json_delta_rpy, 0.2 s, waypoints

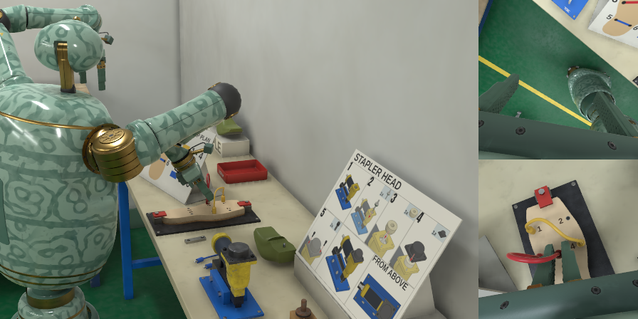R 489 -76 73, 47 -28 -84, -51 -86 0, 11. L 404 428 332, 0 0 -100, 0 -100 0, 110. Base. Camera -658 -1495 861, 62 70 -35, 75 -66 1

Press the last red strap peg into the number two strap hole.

{"right": {"position": {"x": 4.7, "y": -3.9, "z": 59.2}, "rotation": {"roll": 0.1, "pitch": 0.1, "yaw": 3.9}, "grip": 0.00}, "left": {"position": {"x": 0.0, "y": -0.6, "z": 0.5}, "rotation": {"roll": -0.1, "pitch": -0.2, "yaw": 0.0}}, "base": {"forward": -0.1, "left": -0.1, "turn_left": 0.0}}
